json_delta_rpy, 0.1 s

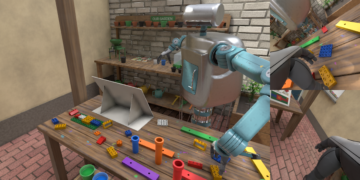R 98 -580 215, 1 0 -100, 97 -26 0, 96, tips 15 -12 123, 21 106 124, 4 106 125. L 249 525 66, 0 0 -100, 32 95 0, 76, tips 15 -1 124, 24 -92 125, 6 -92 125. Base. Camera 688 1009 654, -17 -90 -40, -98 19 -2

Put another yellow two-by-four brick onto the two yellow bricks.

{"left": {"position": {"x": 0.1, "y": 0.0, "z": -9.0}}}
